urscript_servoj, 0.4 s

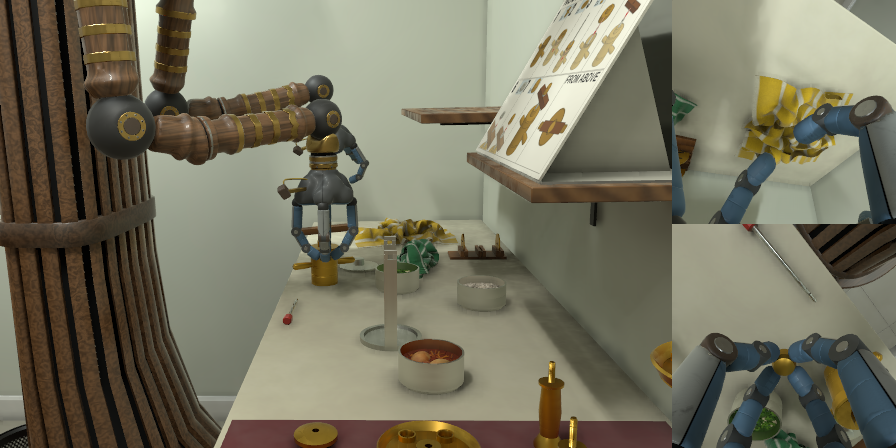R joints -69 -4 24 99 1 -95 -51, 395 53 889, 0 0 -100, -10 99 0, 20, tips 0 -20 177, 20 0 177, 0 20 177, -20 0 177. L joints -15 -21 48 117 10 -84 -42, 379 569 969, 21 22 -95, -95 26 -15, 33, tips 0 27 163, 143 0 160, 0 -26 163, -146 0 158. Torso joints 645. Camera 588 -1237 1209, -13 97 -19, 99 13 -2
servoj([-1.2038, -0.0681, 0.4229, 1.7282, 0.0260, -1.6666, -0.8873]) # right
rq_move(229) # right
set_thumb([0.000, -0.020, 0.177]) # right
set_index([0.020, 0.000, 0.177]) # right
set_middle([0.000, 0.020, 0.177]) # right
set_ring([-0.020, 0.000, 0.177]) # right
servoj([-0.2661, -0.3733, 0.8315, 2.0353, 0.1757, -1.4746, -0.7286]) # left
rq_move(212) # left
set_thumb([0.000, 0.027, 0.163]) # left
set_index([0.143, 0.000, 0.160]) # left
set_middle([0.000, -0.026, 0.163]) # left
set_ring([-0.146, 0.000, 0.158]) # left
set_torso([0.645])

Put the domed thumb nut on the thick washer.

servoj([-1.2210, -0.0008, 0.3943, 1.7552, 0.0000, -1.7585, -1.3154]) # right
rq_move(249) # right
set_thumb([0.000, -0.009, 0.171]) # right
set_index([0.004, 0.000, 0.167]) # right
set_middle([0.000, 0.003, 0.168]) # right
set_ring([-0.003, -0.001, 0.167]) # right
set_thumb([0.000, 0.026, 0.163]) # left
set_index([0.146, 0.000, 0.157]) # left
set_ring([-0.145, 0.000, 0.158]) # left
